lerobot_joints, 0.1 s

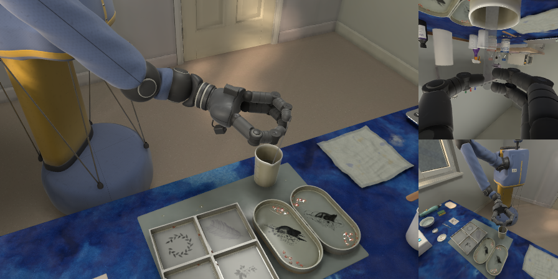R joints -42 129 1 116 30 -51 23, 896 -533 980, 98 -15 -15, 16 99 0, 12, tips 0 -18 158, 15 16 160, -15 16 160. Torso joints 556. Camera 883 -1169 1496, -18 72 -67, 97 24 0
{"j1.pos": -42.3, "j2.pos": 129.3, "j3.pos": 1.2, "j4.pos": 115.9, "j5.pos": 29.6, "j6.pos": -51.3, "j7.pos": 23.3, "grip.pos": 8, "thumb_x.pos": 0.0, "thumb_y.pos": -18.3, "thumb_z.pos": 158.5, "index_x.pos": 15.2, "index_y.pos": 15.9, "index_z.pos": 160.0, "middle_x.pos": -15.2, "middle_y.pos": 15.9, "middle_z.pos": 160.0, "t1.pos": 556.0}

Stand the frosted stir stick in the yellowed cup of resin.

{"j1.pos": -46.1, "j2.pos": 129.5, "j3.pos": 1.2, "j4.pos": 115.1, "j5.pos": 36.9, "j6.pos": -52.6, "j7.pos": 18.7, "grip.pos": 0, "thumb_x.pos": 0.0, "thumb_y.pos": -15.1, "thumb_z.pos": 156.4, "index_x.pos": 15.2, "index_y.pos": 13.3, "index_z.pos": 158.8, "middle_x.pos": -15.2, "middle_y.pos": 13.3, "middle_z.pos": 158.8, "t1.pos": 555.1}
